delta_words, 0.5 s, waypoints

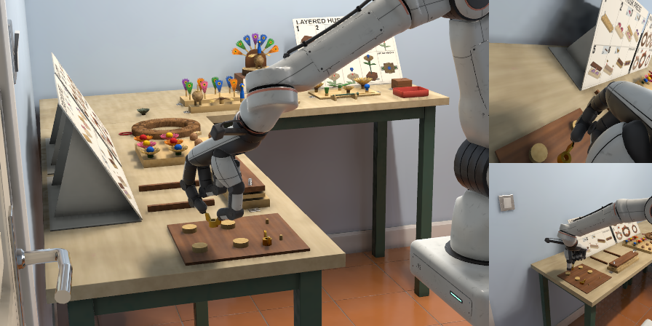R -73 501 1466, -2 100 2, -69 -3 72, 21, tips 24 37 154, 24 95 156, 9 62 91, -14 59 81, -31 59 74. Base. Camera 562, -1 26 97, 100 3 0

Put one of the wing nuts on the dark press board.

R right 3 up 39 away 102 cw 8 close 14t500505498i501495498m500501499r499502499l500501499 B500500500
